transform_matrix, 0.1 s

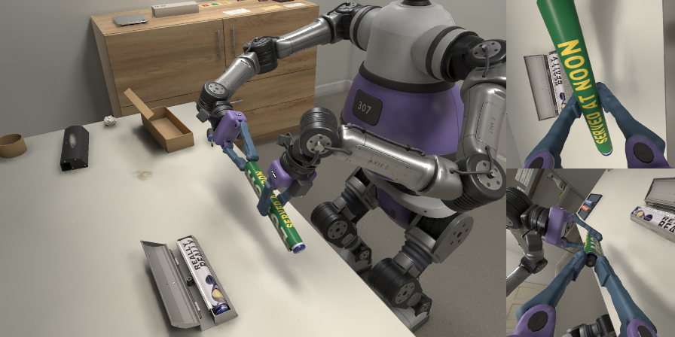R 616 146 195, -1 94 -34, 42 -31 -85, 16. L 619 254 143, 30 -32 -90, -95 -10 -28, 15. Camera 929 844 669, -35 -76 -54, -90 44 -3
right matrix: 0.907 0.420 -0.005 0.616 0.147 -0.306 0.941 0.146 0.394 -0.854 -0.339 0.195; gripper: 0.016
left matrix: 0.004 -0.955 0.297 0.619 -0.941 -0.105 -0.323 0.254 0.340 -0.278 -0.899 0.143; gripper: 0.015

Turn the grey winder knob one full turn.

right gripper: 0.026
left matrix: 0.005 -0.955 0.296 0.619 -0.941 -0.105 -0.322 0.254 0.339 -0.277 -0.899 0.144; gripper: 0.000
